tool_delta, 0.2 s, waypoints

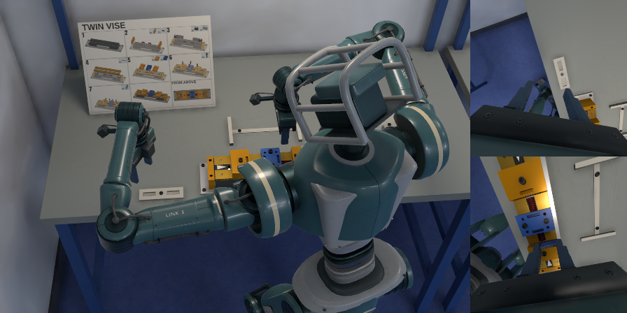R 132 1262 1182, 1 100 0, -7 0 100, 29. L -260 1233 1034, 0 100 1, 42 -1 91, 61. Base. Camera 1409, 0 75 66, 100 1 0

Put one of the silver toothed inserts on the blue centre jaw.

R543480516500501500490 L500500500500500500500 B500500500
